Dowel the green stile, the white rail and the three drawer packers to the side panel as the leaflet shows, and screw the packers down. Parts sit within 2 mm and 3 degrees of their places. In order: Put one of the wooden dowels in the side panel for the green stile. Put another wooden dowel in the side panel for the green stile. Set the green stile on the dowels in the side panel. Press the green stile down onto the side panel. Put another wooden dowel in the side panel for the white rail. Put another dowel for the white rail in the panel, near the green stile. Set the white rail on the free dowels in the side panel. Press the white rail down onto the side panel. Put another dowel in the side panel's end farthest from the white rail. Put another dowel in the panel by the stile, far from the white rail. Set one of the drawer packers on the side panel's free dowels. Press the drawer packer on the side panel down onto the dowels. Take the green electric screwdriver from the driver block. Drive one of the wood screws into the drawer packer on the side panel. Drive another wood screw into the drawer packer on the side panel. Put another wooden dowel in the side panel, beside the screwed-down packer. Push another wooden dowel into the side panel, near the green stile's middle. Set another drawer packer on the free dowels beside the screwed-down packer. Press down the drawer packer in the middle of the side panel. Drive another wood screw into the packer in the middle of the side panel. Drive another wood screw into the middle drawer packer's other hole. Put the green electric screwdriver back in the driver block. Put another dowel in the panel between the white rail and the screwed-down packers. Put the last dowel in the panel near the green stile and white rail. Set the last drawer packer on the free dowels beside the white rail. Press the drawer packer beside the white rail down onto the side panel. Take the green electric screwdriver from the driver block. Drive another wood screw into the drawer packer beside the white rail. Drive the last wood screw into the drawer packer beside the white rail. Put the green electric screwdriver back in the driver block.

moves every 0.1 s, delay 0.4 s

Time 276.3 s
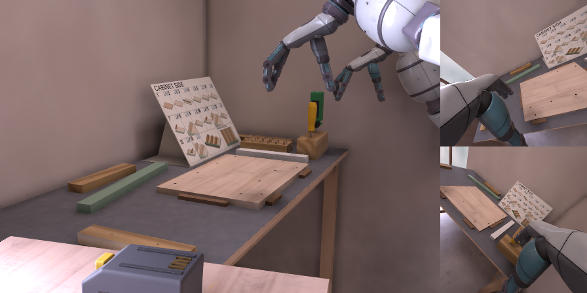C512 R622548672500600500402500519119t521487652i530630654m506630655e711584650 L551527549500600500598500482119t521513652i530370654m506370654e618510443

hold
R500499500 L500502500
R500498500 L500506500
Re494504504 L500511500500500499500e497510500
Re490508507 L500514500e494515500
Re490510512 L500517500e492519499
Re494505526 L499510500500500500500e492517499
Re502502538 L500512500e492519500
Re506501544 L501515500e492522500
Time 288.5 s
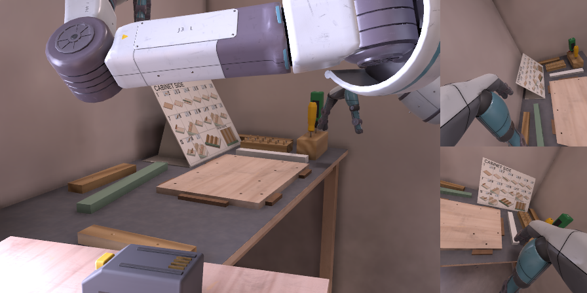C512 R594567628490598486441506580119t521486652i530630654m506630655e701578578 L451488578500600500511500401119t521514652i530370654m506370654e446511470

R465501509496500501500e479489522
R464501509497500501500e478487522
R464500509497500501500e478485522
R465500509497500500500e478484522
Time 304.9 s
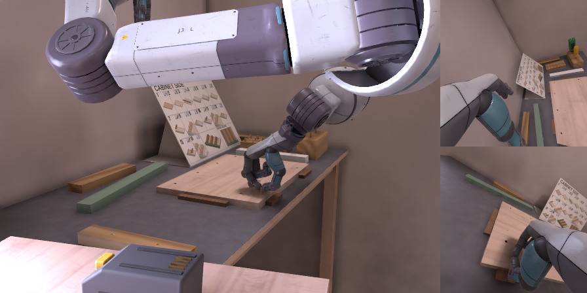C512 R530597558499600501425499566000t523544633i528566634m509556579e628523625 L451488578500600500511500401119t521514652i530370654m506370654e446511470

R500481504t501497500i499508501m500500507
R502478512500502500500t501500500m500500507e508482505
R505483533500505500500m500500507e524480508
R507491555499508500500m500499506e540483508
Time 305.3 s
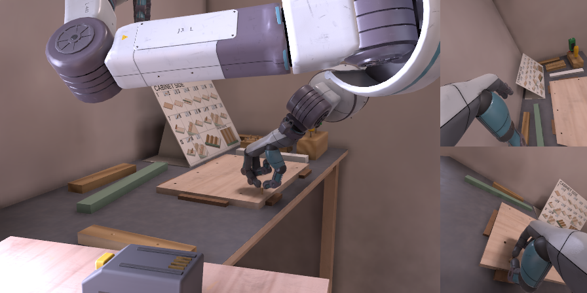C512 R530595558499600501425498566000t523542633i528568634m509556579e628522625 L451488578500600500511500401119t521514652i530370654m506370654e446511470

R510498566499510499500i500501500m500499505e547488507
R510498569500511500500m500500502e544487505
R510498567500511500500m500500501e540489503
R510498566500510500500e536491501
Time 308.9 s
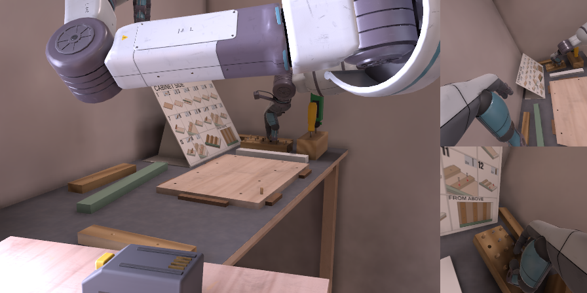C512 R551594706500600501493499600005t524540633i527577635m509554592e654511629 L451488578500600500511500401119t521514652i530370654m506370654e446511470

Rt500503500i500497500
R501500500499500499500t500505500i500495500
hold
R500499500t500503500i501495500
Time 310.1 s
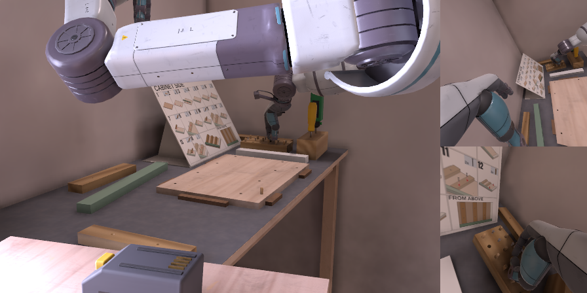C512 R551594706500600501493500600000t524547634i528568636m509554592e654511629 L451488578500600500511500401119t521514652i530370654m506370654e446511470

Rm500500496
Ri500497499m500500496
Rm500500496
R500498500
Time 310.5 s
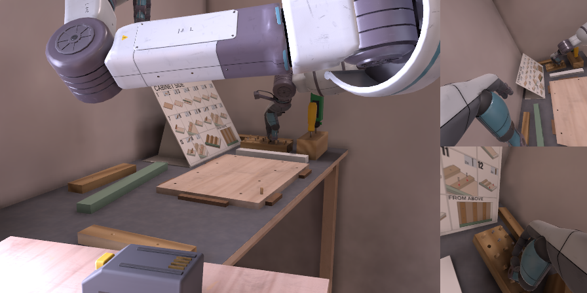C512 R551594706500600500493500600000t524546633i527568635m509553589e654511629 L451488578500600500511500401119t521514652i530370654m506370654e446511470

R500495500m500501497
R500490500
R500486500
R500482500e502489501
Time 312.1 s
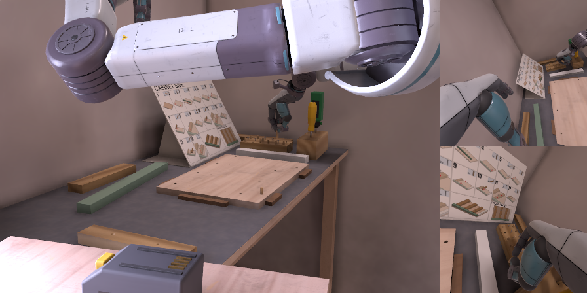C512 R555582679500600502459498591000t524546633i527568635m509555581e677503627 L452488578501600500511500401119t521514652i530370654m506370654e446511470

R510509436498476500500e521499492
R507506448498481500500
R505505462498486500500
R504504476499490500500
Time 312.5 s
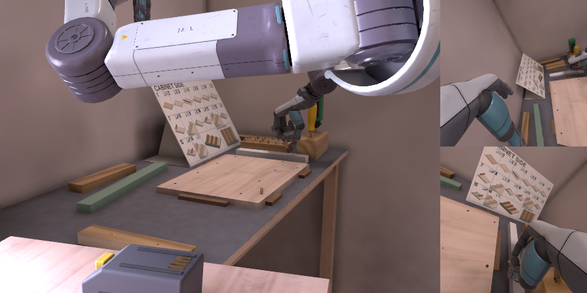C512 R559585652500600502430498571000t524546633i527568635m509555581e690503623 L451488578501600500511500401119t521514652i530370654m506370654e446511470

R503503485499494500500
R501502493499497500500
R500501498
R500500500499500500500
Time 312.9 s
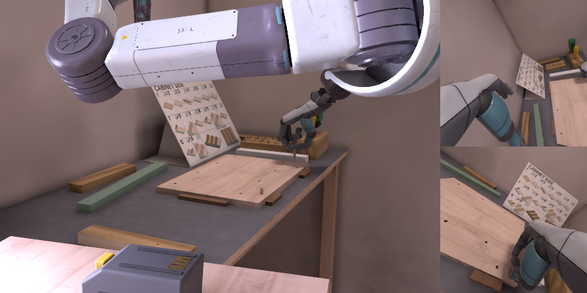C512 R562587630500600502413499549000t524546633i527568635m509554581e697503620 L451488578501600500511500401119t521514652i530370654m506370654e446511470

hold
R500501500
R500506500
R500511499
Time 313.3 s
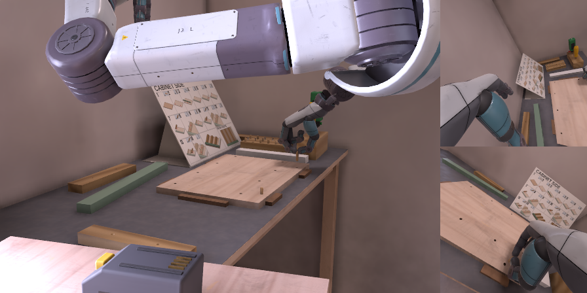C512 R563588626499600501410499544000t524546633i527568635m509554581e698504620 L451488578500600500511500401119t521514652i530370654m506370654e446511470

R500513500
R500511500
R500508500
R500505499
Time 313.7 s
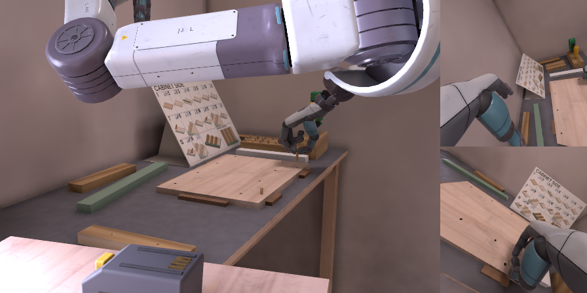C512 R563589626499600501410499544000t524546633i527568635m509554581e698504620 L451488578500600500511500401119t521514652i530370654m506370654e446511470

R500503500
R500502500
hold
hold
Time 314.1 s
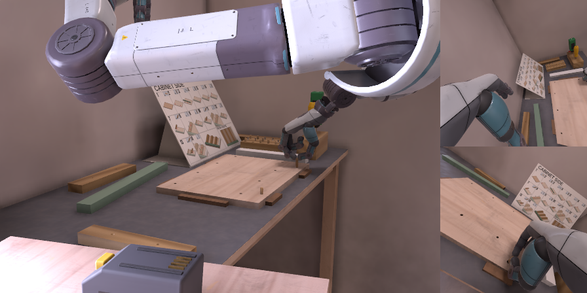C512 R563593626500600501410499544000t524546633i527568635m509554581e698506620 L451488578500600500511500401119t521514652i530370654m506370654e446511470

hold
R499504500t500505497i501495498m500501500e498498501
R499507500t501512494i502490494m500500501
R500510500t503518490i504484490m500500501
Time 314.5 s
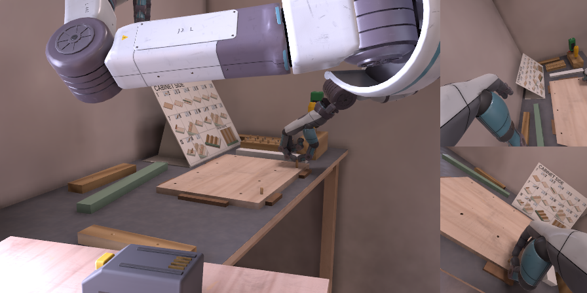C512 R563594626499600501410499544000t524546633i527568635m509554581e698507620 L451488578500600500511500401119t521514652i530370654m506370654e446511470

R500513500t503521489i504482489m500500499
R500514500m500501498
R500514500m500501498
R500513500m500501498
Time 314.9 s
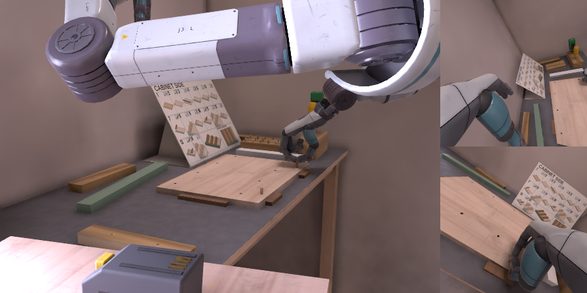C512 R563595626499600501410499544000t524546633i528567635m509555581e697506620 L452488578500600500511500401119t521514652i530370654m506370654e446511470

hold
hold
R500509500t502511495i502490495
R500506500t500501500i500499500m500500501
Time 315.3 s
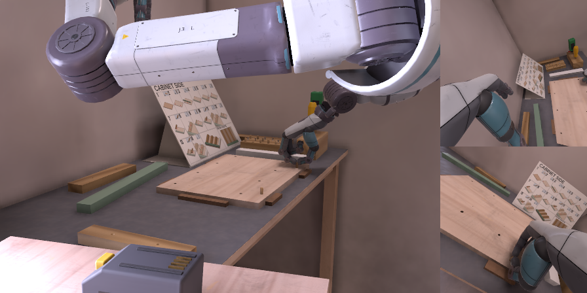C512 R563597626499600501410499544000t524546633i528567635m509556580e697507620 L452488578500600500511500401119t521514652i530370654m506370654e446511470

R500504499t500499500i500501500
R500501499
R500497500t501498500i500501500
R500494501i500501500
R500492500t500495500i499505500
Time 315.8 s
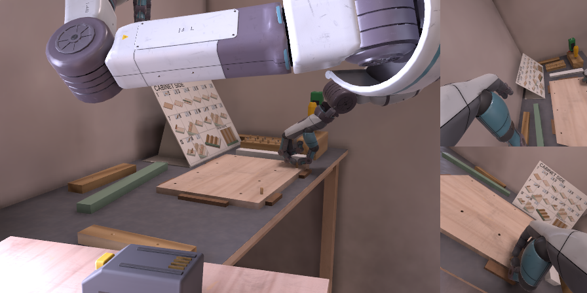C512 R563597626499600500410499544000t523546633i528567635m509556579e697507620 L451488578500600500511500401119t521514652i530370654m506370654e446511470

R500489500t500495500i499507500m500499506
R500482500t500497500i499506500m500498509
R500478500m500498509e503488500
R500484499i500502501m500500507
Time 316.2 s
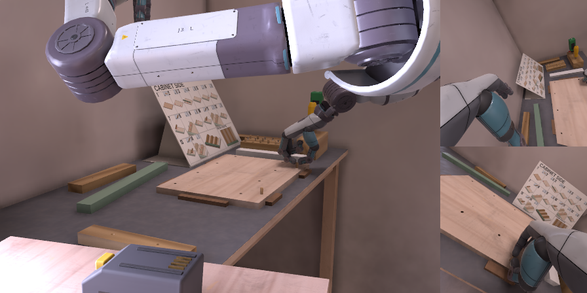C512 R563596626499600501410499544000t524544633i527569635m509556580e697507620 L451488578500600500511500401119t521514652i530370654m506370654e446511470

R500494500
hold
Rm500500501
hold
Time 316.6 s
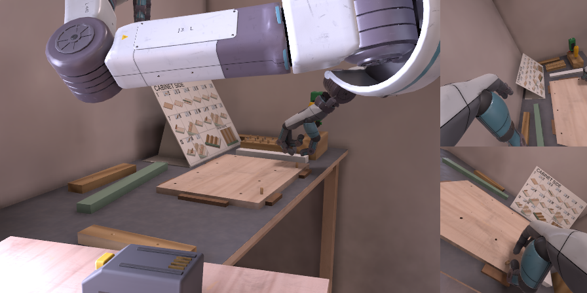C512 R563589626499600501410499544005t524540633i526576635m509554589e698504620 L451488578500600500511500401119t521514652i530370654m506370654e446511470

hold
Rt501499501i499502502m500500501
Rt501490510i498512512m499501514
Rt501473519i500532519m498514539
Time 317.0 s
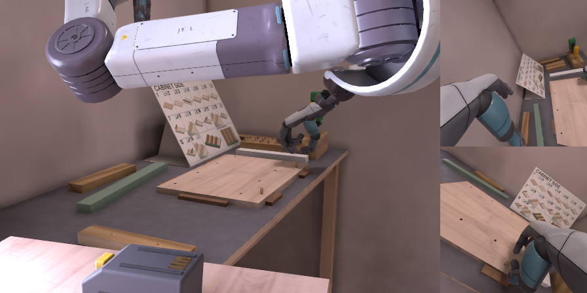C512 R563588626499600501410499544006t524540633i527577636m509554592e698503620 L451488578500600500511500401119t521514652i530370654m506370654e446511470

Rt499457517i501543514m497549555
Rt500464509i505536504m498565544
Rt498476500i504517499m499552519
Rt498490499i503507499m500528502
Rt498493499m500515500
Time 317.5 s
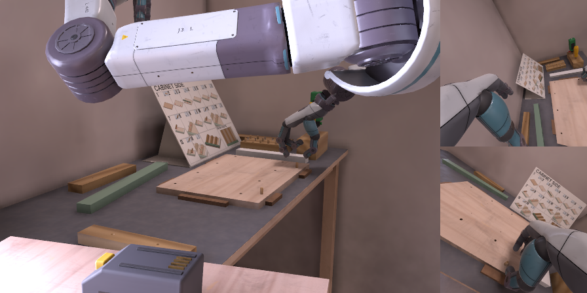C512 R563588626499600501410499544040t525521649i525602653m507561623e698503620 L451488578500600500511500401119t521514652i530370654m506370654e446511470

hold
R494500498t499507501i500494501m500492500
R483499494500499500500t499512501i500490501
R468499489i500488501m500489500
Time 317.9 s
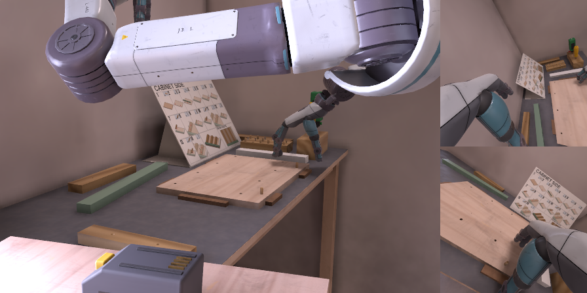C512 R563588626499600501410499544118t522488653i530629654m506624654e698503620 L451488578500600500511500401119t521514652i530370654m506370654e446511470

R453498485500499500500t500509500i500490500m500492500e454505516
R443498481500498500500t500509500i500490500m500491500e442503518
R439497479t500510500i500490500m500490500e438504516
R440498478501498500500t500511500i500490500m500490500e437506512
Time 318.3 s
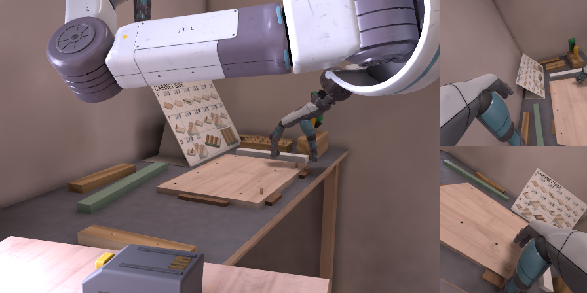C512 R558588624499600501410499543103t521496653i530621655m506619654e696504621 L452488578500600500511500401119t521514652i530370654m506370654e446511470

R440496479501498500500t500511500i500489500m500490500e437505508
R440497480500498500500t500511500i500489500m500489500e437506504
R440497479500498501500t500508500i500496500m500495500e438505501
R440497479501498501500t500502500i500497500m500496500e439504498
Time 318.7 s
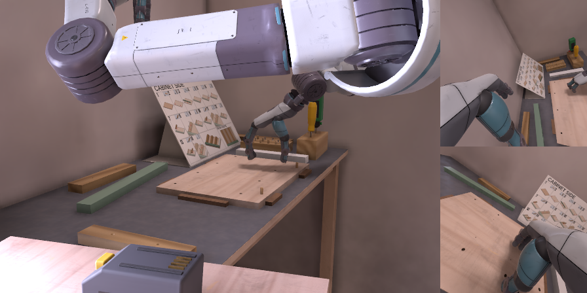C512 R535587616500600500409500542080t521507653i530607655m506608654e673506628 L451489578500600500511500401119t521514652i530370654m506370654e446511470

R440497479501498501500t500502500e439503495
R440497480500498501500t500502500i500495500m500498500e440503491
R440497480500498501500t500499500i500499500e441503488
R440497480501498501500t500501500e440503484
